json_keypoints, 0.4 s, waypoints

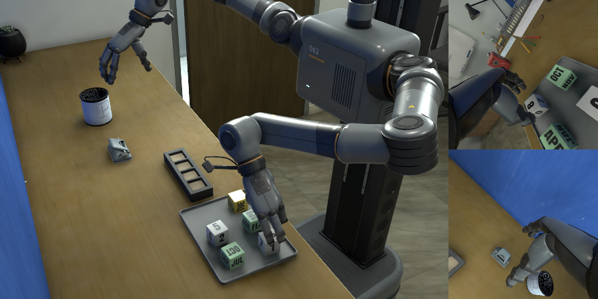R 543 -361 261, 0 0 -100, 100 0 0, 96, tips 17 -13 122, 29 106 123, 6 107 125, -18 107 121. L 485 189 76, -25 7 -97, -27 -96 0, 58, tips 17 -9 124, 27 -84 125, 6 -84 124, -13 -40 67. Base. Camera 1001 771 836, -46 -68 -57, -82 57 -1
{"right": {"points": [543.5, -361.4, 381.4, 485.4, -361.4, 261.5, 601.4, -361.3, 261.4], "thumb": [16.8, -12.7, 121.9], "index": [29.1, 106.0, 123.5], "middle": [5.6, 107.0, 124.6], "ring": [-18.0, 106.8, 121.1]}, "left": {"points": [514.9, 180.4, 192.4, 474.7, 151.5, 76.3, 496.2, 226.6, 76.5], "thumb": [17.0, -9.3, 123.8], "index": [26.9, -84.0, 124.9], "middle": [5.6, -83.8, 124.4], "ring": [-13.1, -40.2, 66.8]}, "base": [0.0, 0.0, 0.000]}

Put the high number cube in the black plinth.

{"right": {"points": [543.4, -361.0, 381.3, 485.4, -361.0, 261.4, 601.4, -361.0, 261.3]}, "left": {"points": [509.5, 184.9, 164.9, 470.9, 161.5, 48.8, 489.3, 225.7, 49.0], "thumb": [17.0, -15.4, 123.8], "index": [26.8, -77.2, 124.9], "middle": [5.6, -76.7, 124.5], "ring": [-13.0, -40.2, 66.6]}, "base": [0.2, 0.0, 0.000]}
